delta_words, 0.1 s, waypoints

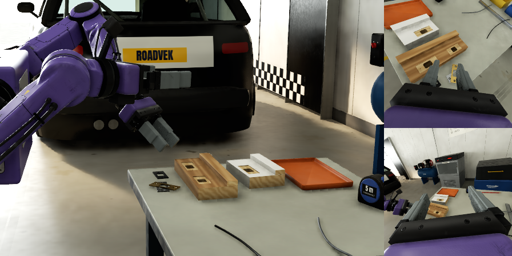R -46 168 1160, 75 7 65, 66 -1 -76, 94. L -56 370 1464, 66 65 -39, -49 -2 -87, 42. Camera 1316, 0 22 97, 100 -1 0

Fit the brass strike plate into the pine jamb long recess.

R right 0 tipaway 0 L left 3 down 38 near 37 tipaway 4 tipleft 4
